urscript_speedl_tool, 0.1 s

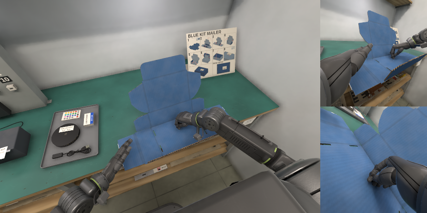R 91 589 366, -13 99 7, -76 -15 63, 0, tips 11 50 100, 19 36 100, 3 36 100, -10 41 101, -23 43 92. L -94 544 182, 79 58 22, 11 23 -97, 24, tips 47 -87 62, 22 -120 82, 3 -128 86, -15 -122 81, -34 -103 72. Base. Head -20 50. Camera 1400, 0 77 64, 100 0 0

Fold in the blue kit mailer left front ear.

speedl(in_tool([0.000, 0.000, 0.000, 0.00, 0.00, 0.00]), a=5) # right
rq_move(255) # right
set_thumb([0.031, 0.156, -0.124]) # right
set_index([-0.019, -0.084, -0.046]) # right
set_middle([0.005, -0.046, -0.026]) # right
set_ring([0.002, -0.030, -0.016]) # right
set_little([0.000, 0.000, 0.000]) # right
speedl(in_tool([0.000, 0.000, 0.000, 0.00, 0.00, 0.00]), a=5) # left
rq_move(178) # left
set_thumb([0.000, 0.000, 0.000]) # left
set_index([0.000, 0.000, 0.000]) # left
set_middle([0.000, 0.000, 0.000]) # left
set_ring([0.000, 0.000, 0.000]) # left
set_little([0.000, 0.000, 0.000]) # left
set_base([0.000, 0.000, 0.00])
set_head([0.00, 0.00])
